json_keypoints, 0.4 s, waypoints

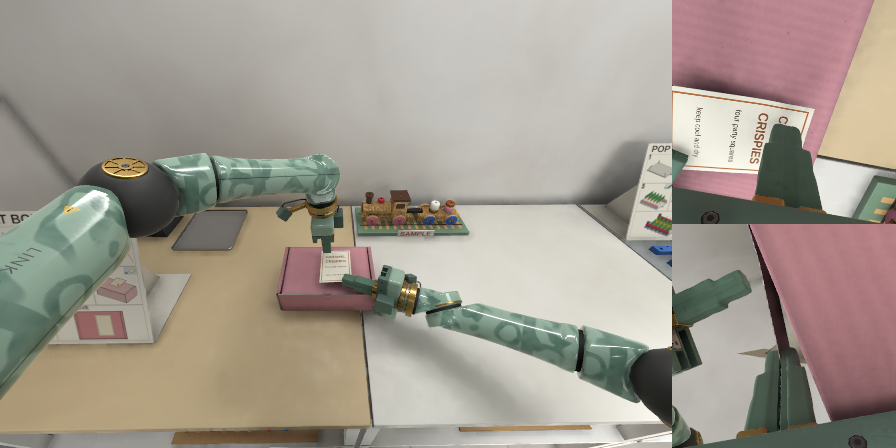R 503 -6 873, 35 94 -8, -18 -1 -98, 0. L 587 49 894, 0 -6 -100, 100 5 0, 0. Base. Head 3 41. Camera 164 4 1347, 75 4 -66, 5 -100 0
{"right": {"points": [461.7, -118.5, 882.6, 505.0, -6.1, 883.3, 501.4, -6.4, 863.7]}, "left": {"points": [586.1, 55.8, 1013.4, 596.5, 49.5, 893.6, 576.5, 48.4, 893.6]}, "base": [0.0, 0.0, 0.000], "head": [0.052, 0.721]}

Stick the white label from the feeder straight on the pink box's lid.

{"right": {"points": [461.6, -118.4, 882.7, 504.9, -6.1, 883.4, 501.3, -6.3, 863.7]}, "left": {"points": [588.4, 35.5, 988.0, 599.3, 29.5, 868.2, 579.3, 28.4, 868.1]}, "base": [0.0, 0.1, 0.000]}
